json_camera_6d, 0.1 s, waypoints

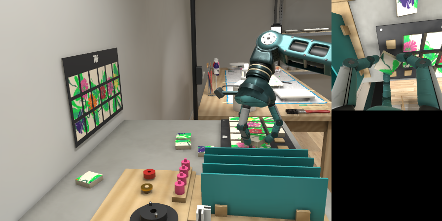R 235 71 758, 5 96 27, 72 -22 65, 49, tips 0 -29 151, 30 17 152, -31 18 152. Base. Camera 366, -5 -96 -27
{"arm": {"position": [0.235, 0.071, 0.758], "rotation": [-0.689, -0.161, 0.707, 0.723, -0.222, 0.654], "gripper": 0.049, "thumb": [0.000, -0.029, 0.151], "index": [0.030, 0.017, 0.152], "middle": [-0.031, 0.018, 0.152]}, "base": [0.000, 0.000, 0.000]}

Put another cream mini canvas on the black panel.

{"arm": {"position": [0.233, 0.070, 0.758], "rotation": [-0.689, -0.159, 0.707, 0.723, -0.223, 0.654], "gripper": 0.035, "thumb": [0.000, -0.022, 0.149], "index": [0.012, 0.012, 0.146], "middle": [-0.013, 0.011, 0.146]}, "base": [0.000, 0.000, 0.002]}
